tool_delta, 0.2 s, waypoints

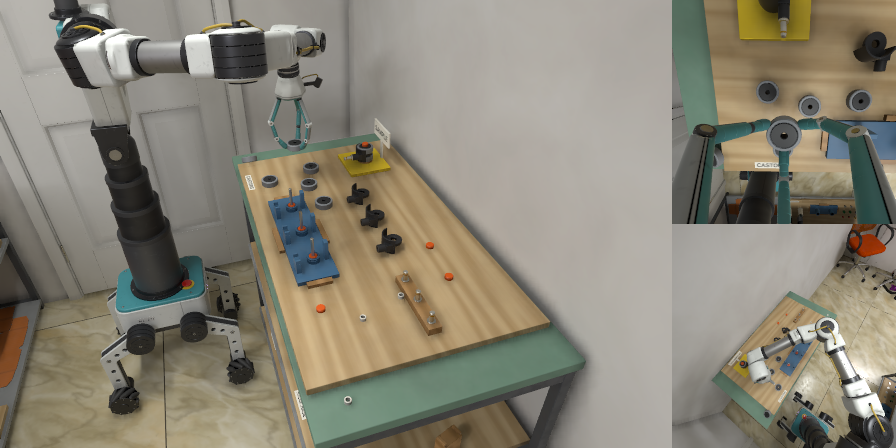R -138 641 1297, 1 100 1, -21 1 -98, 43, tips 0 -28 199, 24 14 199, -25 14 199. Base. Camera 782, -2 59 81, 100 3 0

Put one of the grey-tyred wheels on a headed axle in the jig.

R513567494499500512485t500515496i481488494m520488493 B500500500
